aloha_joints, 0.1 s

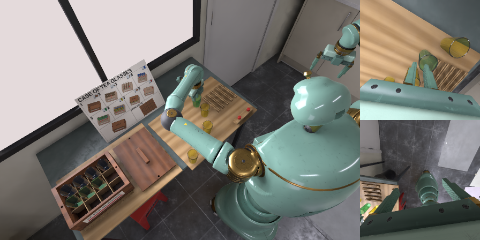R joints 142 78 -99 122 -123 146 -143, 341 -361 317, 1 0 -100, -74 -67 -1, 110. L joints 101 36 -96 83 123 -97 111, 571 202 118, 4 -6 -100, 57 -82 7, 18. Torso joints 302. Base. Camera -94 495 1066, 50 -14 -85, -35 -94 -5
[1.756, 0.632, -1.677, 1.445, 2.139, -1.701, 1.929, 0.16, 2.472, 1.356, -1.731, 2.125, -2.146, 2.556, -2.490, 1.00, 0.302, 0.000, 0.000, 0.000]

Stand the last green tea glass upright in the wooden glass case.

[1.741, 0.634, -1.674, 1.433, 2.125, -1.690, 1.911, 0.16, 2.471, 1.354, -1.730, 2.125, -2.145, 2.556, -2.488, 1.00, 0.302, 0.000, 0.000, 0.000]
